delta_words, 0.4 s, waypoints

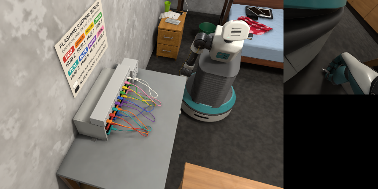R 359 1745 1219, 0 99 16, 55 13 -82, 5, tips 16 32 126, 21 54 125, 4 50 122, -10 40 66, -21 39 59. Base. Camera 1768, 0 76 65, 100 0 0

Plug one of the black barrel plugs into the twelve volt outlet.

R left 3 up 49 cw 2 close 5t501510498i499495498m500496499r500500500l500500500
